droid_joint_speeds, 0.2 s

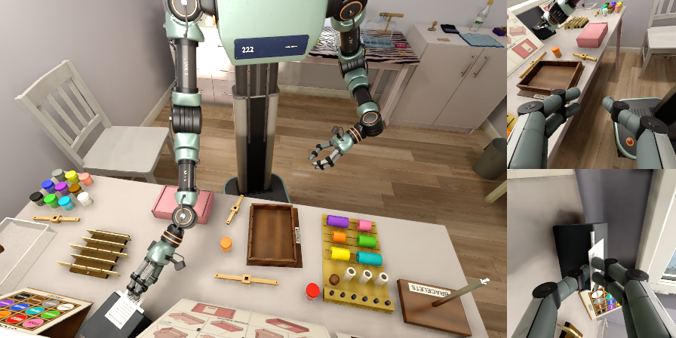R joints 17 9 47 -84 -32 107, 629 -471 79, 71 -62 -34, 25 -22 94, 0, tips 0 -7 146, 12 7 147, -12 7 147. L joints -28 28 112 83 -70 -12, 297 150 152, 11 -84 -54, -98 0 -21, 29, tips 0 24 145, 12 -23 147, -12 -23 146. Torso joints 805. Base. Camera 888 -198 817, -66 13 -74, 18 98 1

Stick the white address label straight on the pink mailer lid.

[-0.02, 0.00, 0.06, 0.07, 0.00, -0.07, 1.00, 0.000, 0.000, 0.000, 0.000, 0.000, 0.000, 0.000, 0.000, 0.000, 0.00, 0.00, 0.00, 0.00, 0.00, 0.00, 0.77, 0.000, 0.000, 0.000, 0.000, 0.000, 0.000, 0.000, 0.000, 0.000, 0.000, 0.000, 0.000, 0.00]
